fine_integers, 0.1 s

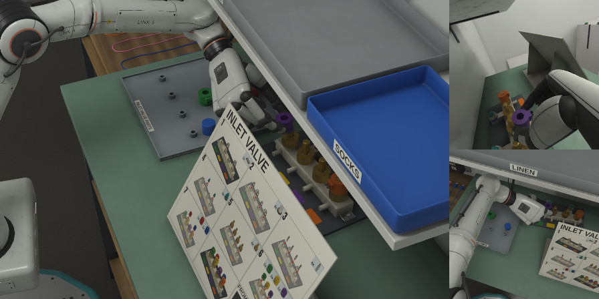R 758 -2 134, 67 -32 -66, -41 -91 3, 16, tips 22 41 176, 22 92 177, 9 64 89, -14 61 80, -31 60 72. Base. Camera 407 -1131 1130, 14 72 -68, 98 -22 -3
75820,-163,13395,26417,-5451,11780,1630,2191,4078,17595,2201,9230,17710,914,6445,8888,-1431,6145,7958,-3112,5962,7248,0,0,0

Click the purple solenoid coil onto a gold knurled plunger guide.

78378,-5106,13590,26414,-5751,11539,120,2385,6793,16742,2579,6763,16911,915,6448,8880,-1471,6119,7959,-3029,5924,7302,1,-7,0
